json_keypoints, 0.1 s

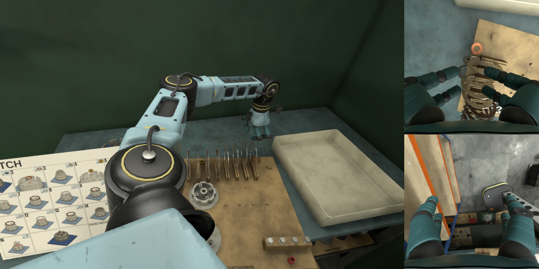R 272 -500 271, -1 0 -100, -95 32 0, 112, tips 19 -66 131, 19 66 131, -19 66 131, -19 -66 131. L 492 515 141, 1 -1 -100, -14 -99 0, 35, tips 18 25 110, 19 -26 110, -19 -25 109, -19 25 110. Base. Head 67 42. Camera 85 78 651, 29 69 -66, 92 -39 0
{"right": {"points": [273.0, -499.6, 391.2, 334.6, -521.1, 270.9, 210.0, -478.4, 271.5], "thumb": [18.6, -65.9, 131.1], "index": [18.6, 65.9, 131.1], "middle": [-18.6, 65.8, 131.2], "ring": [-18.6, -65.7, 131.2]}, "left": {"points": [490.2, 516.0, 260.6, 488.0, 488.1, 140.7, 495.5, 542.3, 140.5], "thumb": [18.4, 25.4, 109.7], "index": [18.6, -25.5, 109.8], "middle": [-18.6, -25.1, 109.3], "ring": [-18.6, 25.1, 109.6]}, "base": [0.0, 0.0, 0.000], "head": [1.174, 0.727]}

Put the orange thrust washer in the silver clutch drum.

{"right": {"points": [273.0, -500.2, 390.9, 334.7, -521.6, 270.7, 210.1, -479.0, 271.2], "thumb": [18.6, -65.8, 131.2], "index": [18.6, 65.7, 131.2], "middle": [-18.6, 65.7, 131.2]}, "left": {"points": [536.1, 489.8, 224.9, 532.2, 462.9, 104.9, 545.4, 515.9, 105.0], "thumb": [18.6, 26.0, 109.7], "index": [18.6, -26.2, 109.8], "middle": [-18.6, -25.2, 109.2], "ring": [-18.6, 24.5, 109.3]}}
